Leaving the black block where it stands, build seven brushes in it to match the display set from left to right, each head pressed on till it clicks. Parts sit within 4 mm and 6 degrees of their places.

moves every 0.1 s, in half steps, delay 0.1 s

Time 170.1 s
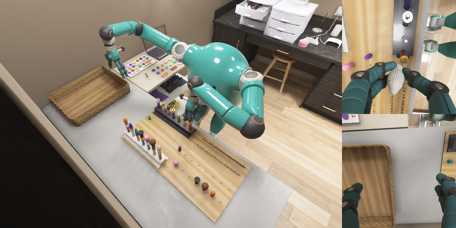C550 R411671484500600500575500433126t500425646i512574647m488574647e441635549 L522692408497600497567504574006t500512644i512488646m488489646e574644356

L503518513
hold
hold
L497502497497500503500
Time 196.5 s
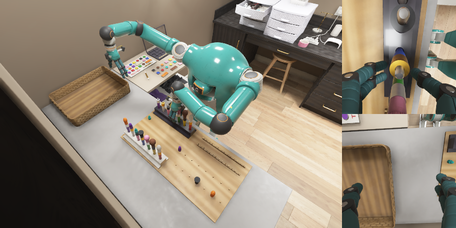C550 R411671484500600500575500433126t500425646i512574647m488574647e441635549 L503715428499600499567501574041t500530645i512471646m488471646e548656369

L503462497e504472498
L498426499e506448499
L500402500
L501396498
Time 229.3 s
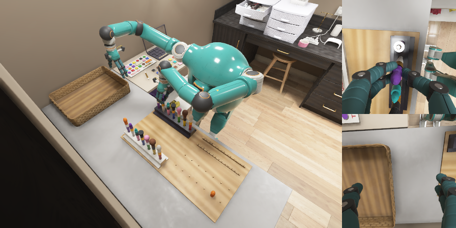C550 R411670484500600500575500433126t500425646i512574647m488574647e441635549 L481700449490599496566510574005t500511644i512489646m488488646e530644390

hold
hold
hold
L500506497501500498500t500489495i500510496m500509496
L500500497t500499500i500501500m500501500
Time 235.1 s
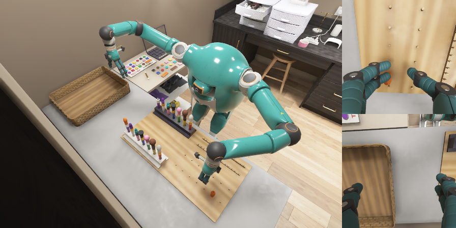C550 R411670484500600500575500433126t500425646i512574647m488574647e441635549 L538710332499600500566500575029t500523646i512478647m488478647e611652353

L528528445
L514516470
L505506491
hold
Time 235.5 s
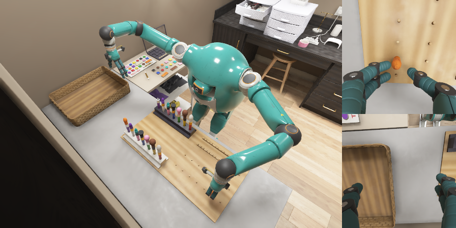C550 R411670484500600500575500433126t500425646i512574647m488574647e441635549 L544715320499600500566500575029t500523646i512478647m488478647e612655353

L499500502
hold
hold
L498520499
L497540497499500502500
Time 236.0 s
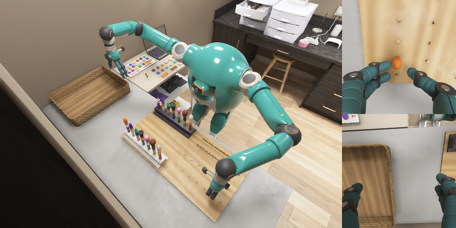C550 R411671484500600500575500433126t500425646i512574647m488574647e441635549 L544715320499600500566501575029t500523646i512478647m488478647e612655353

L498548499
L500546500t500495500i500505500m500505500
L500538500t500494500
L500528500t500494500i500505500m500505500
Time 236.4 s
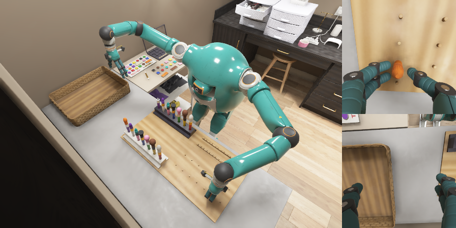C550 R411671484500600500575500433126t500425646i512574647m488574647e441635549 L544725319498600499566502575027t500522646i512478647m488479647e611659353

L500514500t500494500i500506500m500505500
L500506500t500494500i500506500m500505500
Lt500494500i500506500m500505500
Lt500499500i500501500m500506500
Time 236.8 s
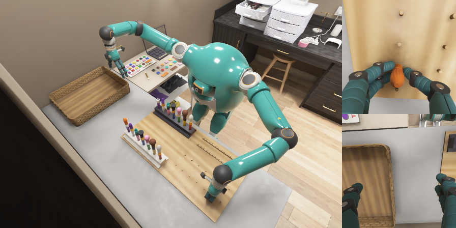C550 R411671484500600500575500433126t500425646i512574647m488574647e441635549 L544729319498600499566502575013t500515646i512485647m488485647e611660353

Lt500494497i500505498m500504498
Lt500485493i500512495m500510495
Lt500481491i500515494m500512494
hold
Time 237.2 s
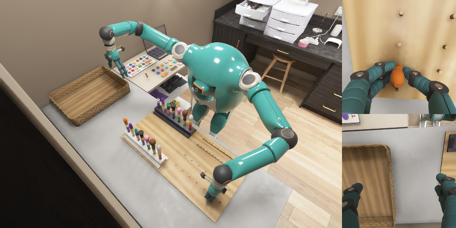C550 R411671484500600500575500433126t500425646i512574647m488574647e441635549 L544729319498600499566502575009t500513646i512486647m488487646e611660353

L500494500
L500482500
L493468515i500514494
L480460540
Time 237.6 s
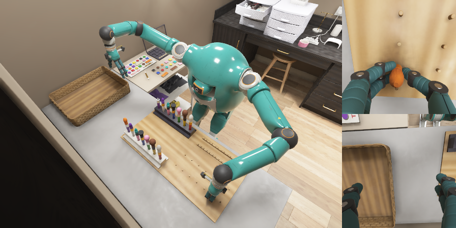C550 R411671484500600500575500433126t500425646i512574647m488574647e441635549 L544727319499600499566502575008t500512645i512487647m488488646e611660353

L465460564
L456464581e488480498
L453468588499500502500
L451470590
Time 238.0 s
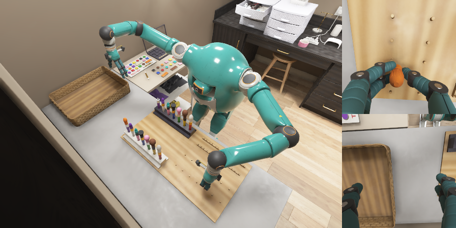C550 R411671484500600500575500433126t500425646i512574647m488574647e441635549 L537719332498600499567502575008t500512645i512487647m488488646e610656353

L453472591
L453472591502500501500
L451472590
L451472590500500503500
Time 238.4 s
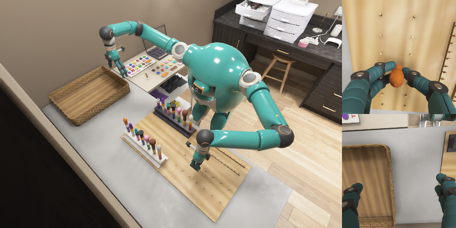C550 R411671484500600500575500433126t500425646i512574647m488574647e441635549 L527712352497600498566503575008t500512645i512487647m488488646e603655352

L453472591
L453472591
L451472590e430488506
L450472591500500503500
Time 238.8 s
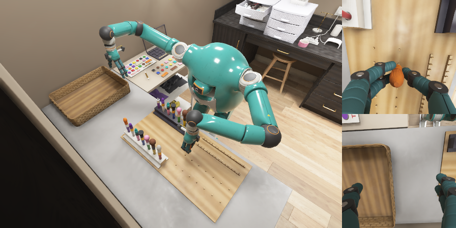C550 R411670484500600500575500433126t500425646i512574647m488574647e441635549 L516706373496600498566504575008t500512645i512487647m488488646e590654352

L452470593
L453472591
L451472590
L451472590500500503500
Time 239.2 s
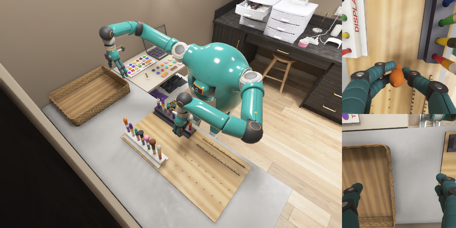C550 R411671484500600500575500433126t500425646i512574647m488574647e441635549 L506700393495600498566505575008t500512645i512487647m488488646e572651356

L451472590
L453472591
L453472591499500502500
L451472590
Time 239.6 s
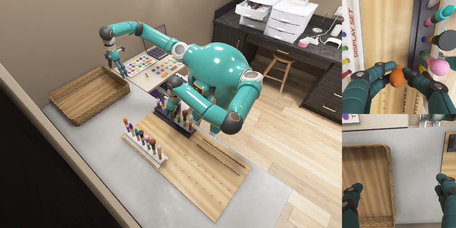C550 R411671484500600500575500433126t500425646i512574647m488574647e441635549 L495693414494600498566506575008t500512645i512487647m488488646e554648365

L451472590500500503500
L453472591
L453476591500500503500
L452482592
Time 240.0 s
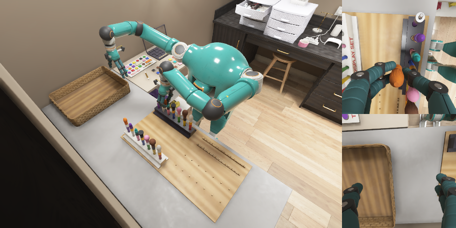C550 R411671484500600500575500433126t500425646i512574647m488574647e441635549 L485687434493600497566507575008t500512645i512487647m488488646e537642380

L454500587500500503500
L460526576
L471544554500500503500t500481491i500516493m500513495
L486550523t500480490i500517492m500514494
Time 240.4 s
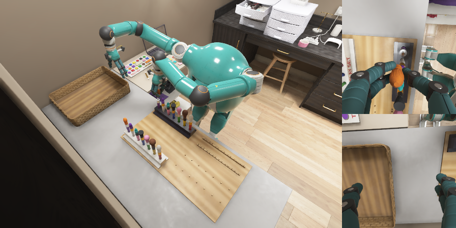C550 R411671484500600500575500433126t500425646i512574647m488574647e441635549 L475688453492600497566507575008t500512645i512487647m488488646e526641397

L499540504499502502500t500479489i500518491m500515493
L501520498i500519491m500516493
hold
L500500500t500478488
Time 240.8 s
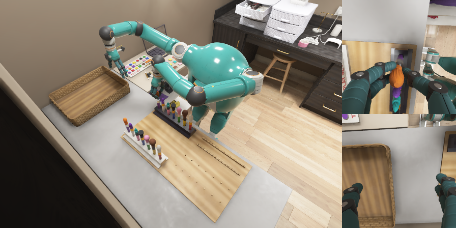C550 R411671484500600500575500433126t500425646i512574647m488574647e441635549 L473696456491600496566508574007t500512645i512487646m488488646e524645400

hold
L500498500506500499500i500519491m500517493
L500498497515500494500
L500500497516500493500
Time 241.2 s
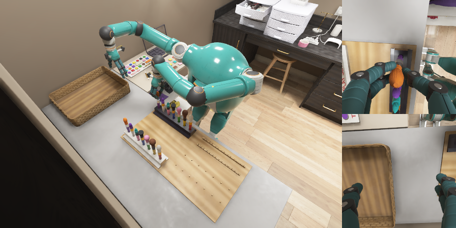C550 R411671484500600500575500433126t500425646i512574647m488574647e441635549 L473696456491600498567507574007t500511645i512487646m488488646e525645399

L498504499
L500506500503500500500
L502508501
L500508500
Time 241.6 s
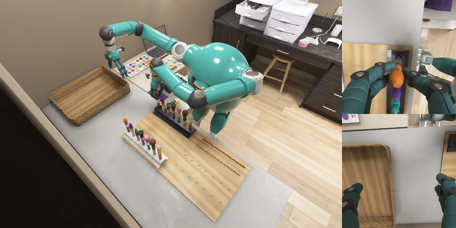C550 R411671484500600500575500433126t500425646i512574647m488574647e441635549 L473696456494600506567499575007t500511645i512487646m488488646e525648397

L500508500
L500506500
hold
hold
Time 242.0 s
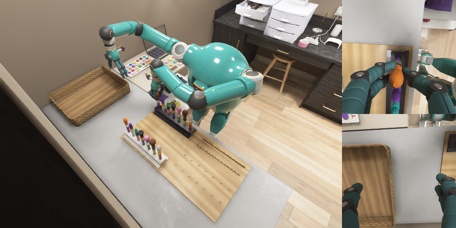C550 R411671484500600500575500433126t500425646i512574647m488574647e441635549 L473698456494600506567499575007t500511645i512487646m488488646e525649396

hold
L500506500496500502500
L500508503493500505500
L500510503
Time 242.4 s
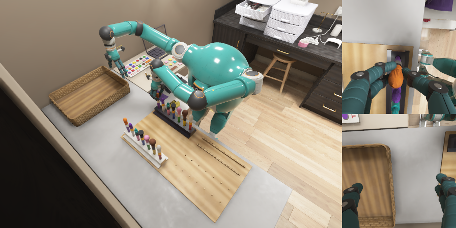C550 R411671484500600500575500433126t500425646i512574647m488574647e441635549 L473698456494600505567501575006t500511645i512488646m488488646e525648397

L500514500
L501516498
L500516500498500499500
L498514499
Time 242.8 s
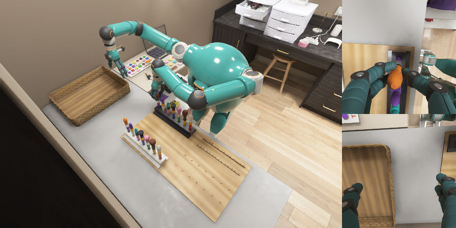C550 R411671484500600500575500433126t500425646i512574647m488574647e441635549 L473699456492600503567503574006t500511644i512488646m488488646e525649397

hold
hold
L501506498495500503500t500489495i500510496m500509496
L500498500489500507500t500501500i500501500m500501500
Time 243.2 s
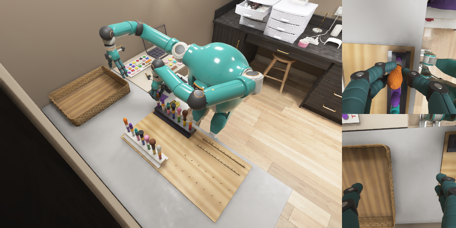C550 R411671484500600500575500433126t500425646i512574647m488574647e441635549 L473699456492600502567504574006t500511644i512488646m488488646e525648397

L500498500492500504500t500501500i500499500m500499500
L500498500t500502500i500498500m500498500
L500500500t500503500i500497500m500496500
L500504500t500508500i500492500m500492500
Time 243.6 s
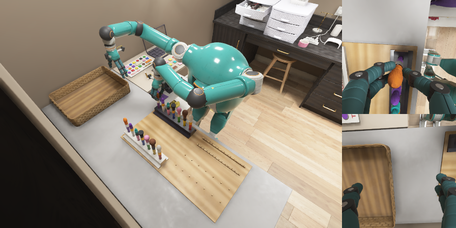C550 R411671484500600500575500433126t500425646i512574647m488574647e441635549 L473699456489599497567509574011t500514645i512485646m488486647e525647398

L498526499502500494500t500512500i500488500m500488500
L497546497503500487500i500492500m500492500
L495556496503500487500t500505500m500496500
L496554499505500488500
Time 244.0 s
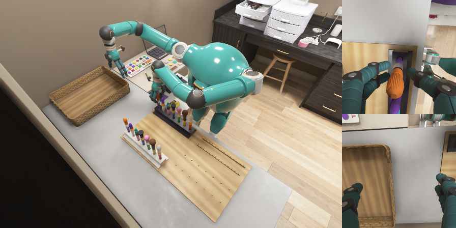C550 R411670484500600500575500433126t500425646i512574647m488574647e441635549 L473704456494600499567505574032t500524645i512476646m488476647e524650399

L498542499502500491500t500500501
L500528500
L500518500
L500518500
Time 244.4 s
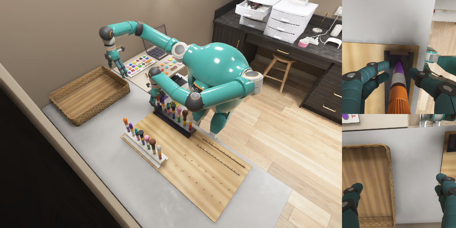C550 R411670484500600500575500433126t500425646i512574647m488574647e441635549 L473713456500600500567500574034t500526646i512475646m488475647e523655401

L501524498
L501528498
L501530498
L501526498
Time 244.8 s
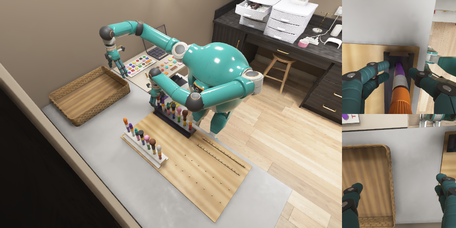C550 R411670484500600500575500433126t500425646i512574647m488574647e441635549 L473715456500600500567500574034t500526646i512475646m488475647e523656401

hold
hold
L500526497
hold
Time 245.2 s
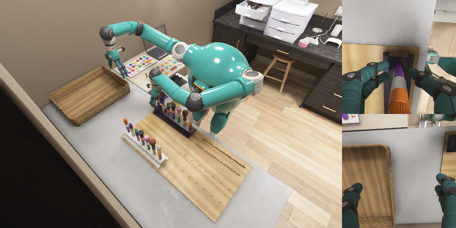C550 R411671484500600500575500433126t500425646i512574647m488574647e441635549 L473715456499600500567500574034t500526646i512475646m488475647e523656401

hold
L503492497t500504500i500496500m500496500
L501458498t500508500i500492500m500492500
L498420499
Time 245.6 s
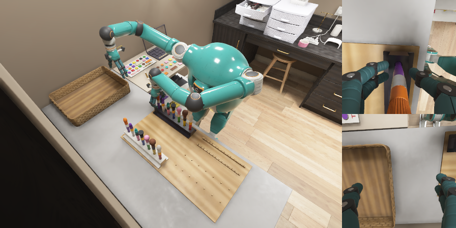C550 R411671484501600500575500433126t500425646i512574647m488574647e441636549 L473713456500600500567500574038t500528646i512473646m488473647e523656401

L502396501
L507392504
L513396506
L529406509
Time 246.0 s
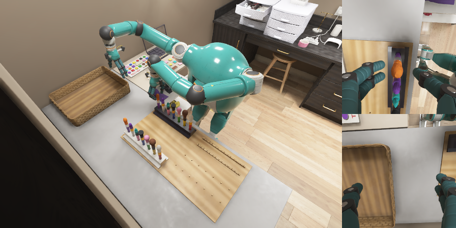C550 R411670484500600500575500433126t500425646i512574647m488574647e441635549 L474691456500600500567500574049t500533646i512467646m488467647e524645401

L547424513e518440491
L556462518e521450484
L553496518e514474486
L532508511
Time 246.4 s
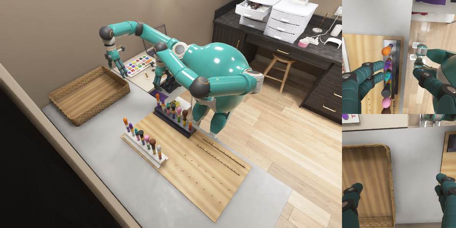C550 R411670484500600500575500433126t500425646i512574647m488574647e441635549 L484678459499600500567501574049t500534646i512467646m488467647e527632400

L509504502
hold
hold
hold
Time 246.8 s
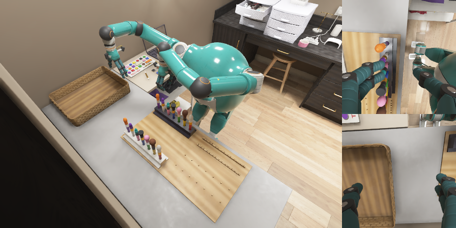C550 R411671484500600500575500433126t500425646i512574647m488574647e441635549 L487679460500600500567500574049t500534646i512467646m488467647e528631399

hold
hold
hold
hold
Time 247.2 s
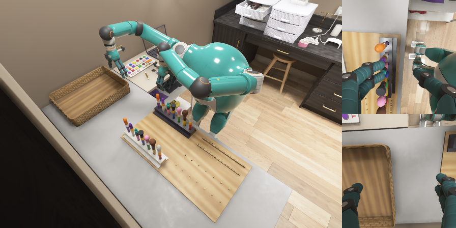C550 R411670484500600500575500433126t500425646i512574647m488574647e441635549 L487679460500600500567500574049t500534646i512467646m488467647e528632399

hold
hold
hold
hold
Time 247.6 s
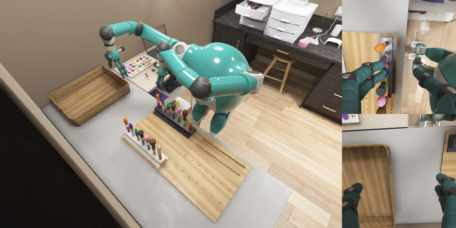C550 R411670484500600500575500433126t500425646i512574647m488574647e441635549 L487679460500600500567500574049t500534646i512467646m488467647e528632399

done
